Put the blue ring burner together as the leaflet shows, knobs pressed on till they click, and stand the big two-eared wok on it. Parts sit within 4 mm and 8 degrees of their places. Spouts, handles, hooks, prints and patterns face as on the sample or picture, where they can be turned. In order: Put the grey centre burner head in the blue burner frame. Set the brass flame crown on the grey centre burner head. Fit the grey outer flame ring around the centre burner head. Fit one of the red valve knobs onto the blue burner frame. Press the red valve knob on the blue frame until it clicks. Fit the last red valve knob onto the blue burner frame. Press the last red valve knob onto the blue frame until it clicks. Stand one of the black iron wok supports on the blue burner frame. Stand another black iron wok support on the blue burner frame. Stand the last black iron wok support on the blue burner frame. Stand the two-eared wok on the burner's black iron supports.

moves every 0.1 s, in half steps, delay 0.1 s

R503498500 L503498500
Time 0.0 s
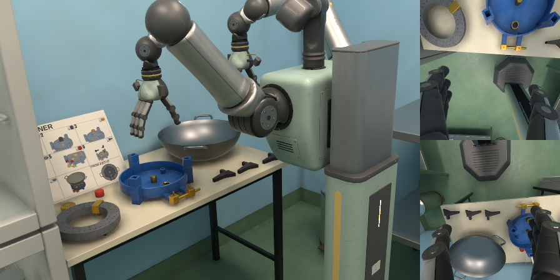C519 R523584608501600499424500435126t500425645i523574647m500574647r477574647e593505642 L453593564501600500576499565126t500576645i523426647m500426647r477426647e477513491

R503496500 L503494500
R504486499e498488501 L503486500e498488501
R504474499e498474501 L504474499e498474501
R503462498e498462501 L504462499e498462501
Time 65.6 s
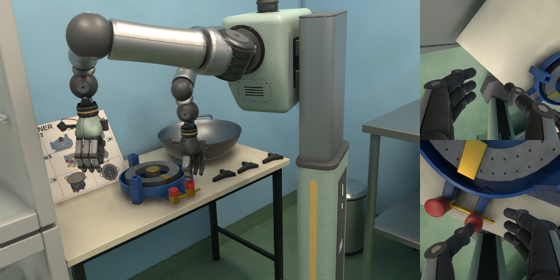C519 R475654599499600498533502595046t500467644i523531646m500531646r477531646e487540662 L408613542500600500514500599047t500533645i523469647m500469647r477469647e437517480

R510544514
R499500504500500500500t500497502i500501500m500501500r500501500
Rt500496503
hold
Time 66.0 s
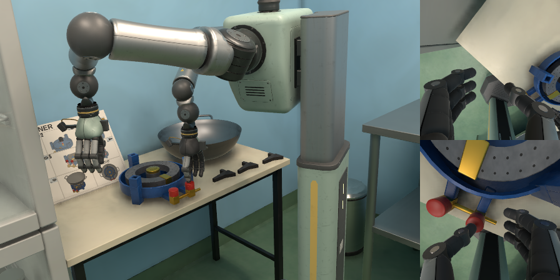C519 R475654600498600494532506594046t500468644i523531646m500531646r477531646e490541666 L408614542500600500514500599047t500533645i523469647m500469647r477469647e437517480

Rt500499501
hold
R506502498t500499501i500499500m500499500r500499500
R503500489506500498500
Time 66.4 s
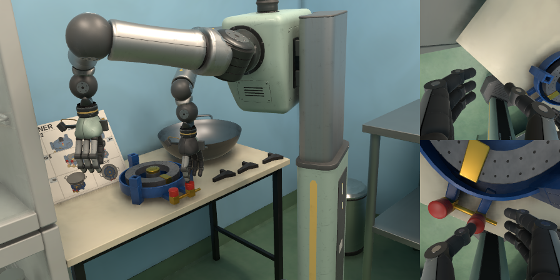C519 R474654599498600495533505594046t500468645i523532646m500532646r477532646e489541664 L408613542500600500514500599047t500533645i523469647m500469647r477469647e437517480

R500496477508500498500
R495504466508500498500
R492514463508500498500t500501500
R495524474506500498500t500505500i500496500m500496500r500496500
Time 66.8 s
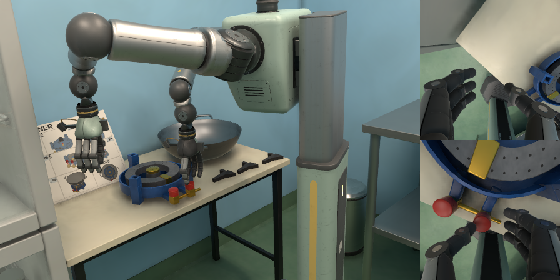C519 R473654595499600499533501594046t500467645i523531646m500531646r477531646e486541657 L407614542500600499514500599047t500533645i523469647m500469647r477469647e437517480

R498530492t500509499i500493500m500492500r500492500
R501522502t500506499i500490500m500490500r500490500
Rt500506500i500496500m500495500r500495500
Rt500505500i500496500m500501500r500496500
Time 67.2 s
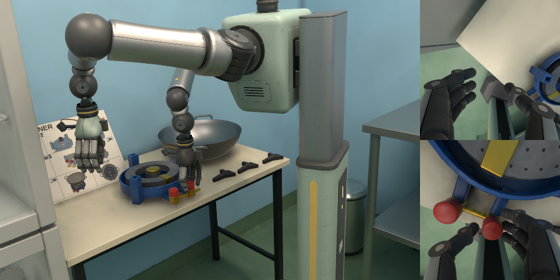C519 R472660592500600501533498594034t500473645i523525646m500525647r477524646e484546652 L407613542500600500514500599047t500533645i523469647m500469647r477469647e437517480

Rt500501500i500501500m500499500r500501500
Rt500502499i500499500m500497499r500499500
hold
R502494501t500503499i500498500m500495499r500497500
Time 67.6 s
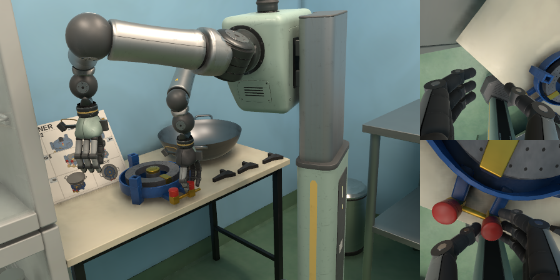C519 R472660592500600501533499594031t500477645i523522646m500525647r477522646e484546652 L407614542500600500514500599047t500533645i523469647m500469647r477469647e437517480

R502486501i500498500
R502488499
hold
Ri500499500m500495499
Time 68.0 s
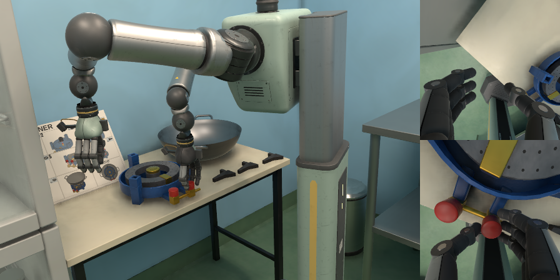C519 R472658592500600501533499594030t500477644i523520646m500525647r477519646e484545652 L407614542500600499514500599047t500533645i523469647m500469647r477469647e437517480

Rt500503500
Rm500495499
Rt500501500m500498500
R502496501500502500500t500499500i500501500m500501500
R502496501500504500500r500501500
Rt500499499i500502500m500501499r500502500
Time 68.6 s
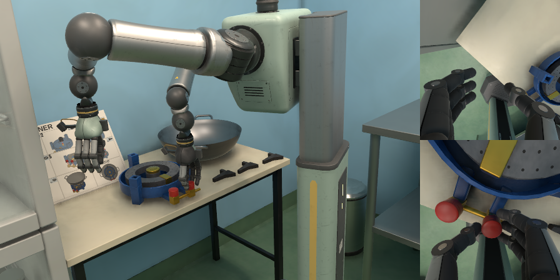C519 R472658592500600501534499594031t500477645i523520646m500526648r477519646e484545652 L407614542500600500514500599047t500533645i523469647m500469647r477469647e437517480

Rt500498499i500502500
Rt500497500i500503500m500502500r500503500
Rt500494500i500507500m500505500r500507500
Rt500493501i500509500m500506500r500510500
Rm500504499
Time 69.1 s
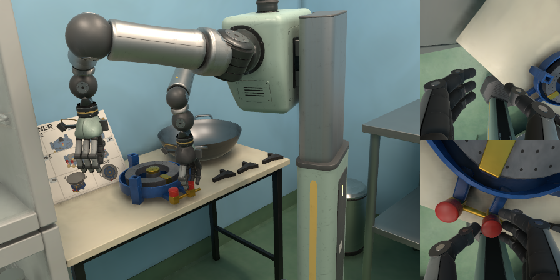C519 R472658592500600501535499594037t500474644i523524646m500528647r477523646e484545652 L407614542500600500514500599047t500533645i523469647m500469647r477469647e437517480

R501500502t500496500m500500499
Rm500499500
Rt500498500
hold
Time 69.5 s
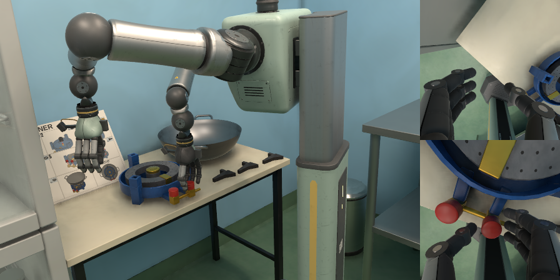C519 R472658592500600501534499594046t500468645i523531646m500531647r477531646e484545652 L407614542500600500514500599047t500533645i523469647m500469647r477469647e437517480

hold
R502490501
R502478501
R502464499
R502456499
R502460501
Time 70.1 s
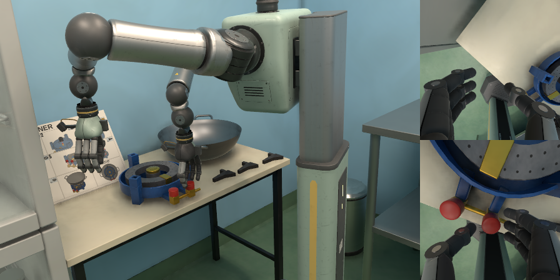C519 R472654592500600501534499594046t500468645i523531646m500531647r477531646e484542653 L407614542500600500514500599047t500533645i523469647m500469647r477469647e437517480

R502472501
R502486499
R502494499
hold
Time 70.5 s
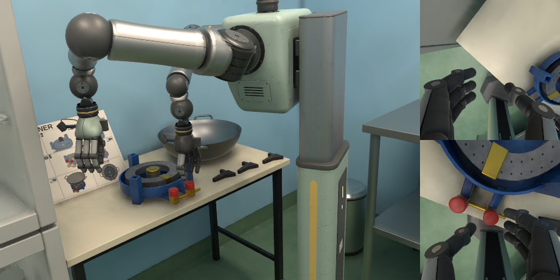C519 R472648592500600501534499594046t500468645i523531646m500531647r477531646e484538654 L407614542500600500514500599047t500533645i523469647m500469647r477469647e437517480

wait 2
Lt500506502i500490502m500494502r500490502
Lt500520504i500470501m500480503r500470501
Lt500533501i500450494m500466501r500448493
Lt500532499i500443483m500465498r500443483
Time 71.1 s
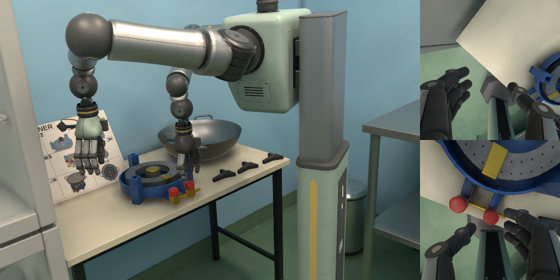C519 R472648592500600501534499594046t500468645i523531646m500531647r477531646e484538654 L407614542500600500514500599070t500544649i523449649m500456650r477450649e437517480

Lt500526496i500464486m500476496r500463485
Li500482489r500480488
Li500490492r500490492
Lr500494495
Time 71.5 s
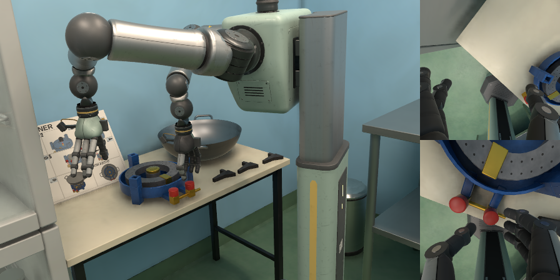C519 R472648592500600501534499594046t500468645i523531646m500531647r477531646e484538654 L407614542500600500514500599126t500572646i523404634m500427647r477401633e437517480

B499500499
Lr500498498 B491503492
B476507479
B463511467
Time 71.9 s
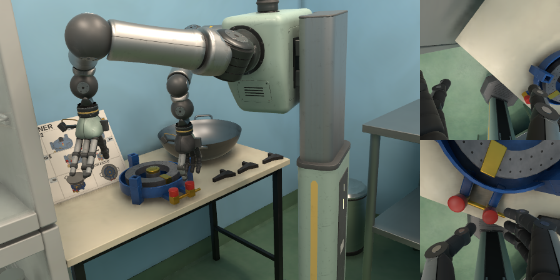C519 R474648592501600501536499593046t500468645i523531646m500531647r477531646e486538653 L408614543501600499516501599126t500575645i523397629m500426646r477399630e437517480

B458512463
B463511468
B478506480
hold
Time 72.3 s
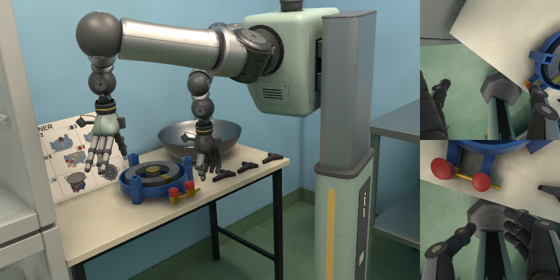C519 R491647586500600502545499589046t500468645i523531646m500531647r477531646e507538648 L421612543500600500525500597126t500576645i523397629m500426646r477399631e441517479

hold
hold
hold
hold
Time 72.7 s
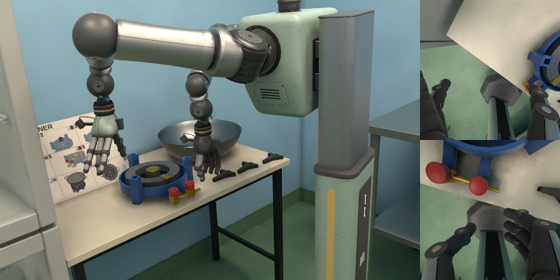C519 R489648588501600501546499589046t500468645i523531646m500531647r477531646e509538648 L418614546501600499526501597126t500576645i523397629m500426646r477399631e441517481

hold
hold
hold
hold
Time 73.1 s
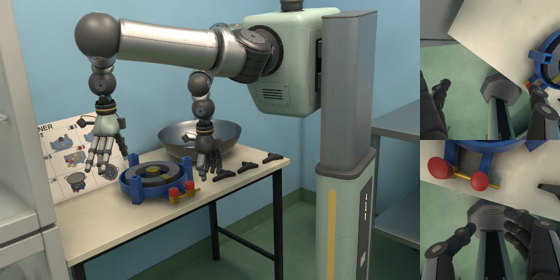C519 R490647587500600501545499589046t500468645i523531646m500531647r477531646e509538647 L420613545500600500526500597126t500576645i523397629m500426646r477399631e441517480

hold
R510494513500502500500 L517502510501504502500t500497500m500504500r500498498
R517488532500506500500 L531508524501508502500t500493500m500507500
R528478562500510500500 L552518548501512502500t500491500m500510500
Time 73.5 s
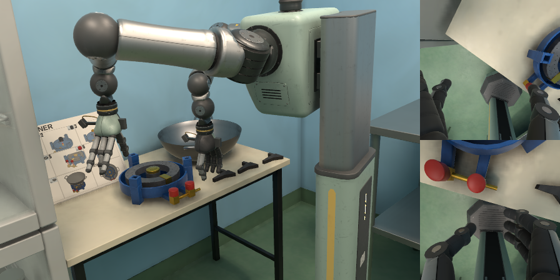C519 R491647589501600501547498588046t500468645i523531646m500531647r477531646e510537648 L421614547500600500528500596126t500574645i523397629m500429647r477399631e441517481

R537472589500514500500 L569526569503518503500t500494500m500505500r500498498
R543468604500516500500 L583530580504522505500m500504500e480500571
R544468607500518500500 L587530581504522505500t500498500e480500584
R543466605500518500500 L587530579503522503500e482504594
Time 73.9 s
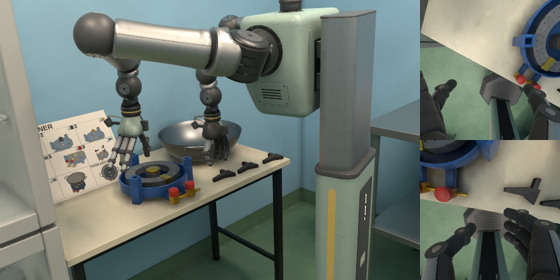C519 R498641609501600501556499583046t500468645i523531646m500531647r477531646e521532664 L436620562497600502541500591112t500566645i523397629m500437647r477400631e437517492

R543466605500518500500 L587532579505522502500t500501500m500502500e487510600
R544466607500518500500 L586534582505522502500t500497500i500502502m500508501r500499499
R546466606500518500500 L586532582503522503500t500500499i500500499m500500499r500497498
R546466606500518500500 L586532583504522505500t500499500m500501500
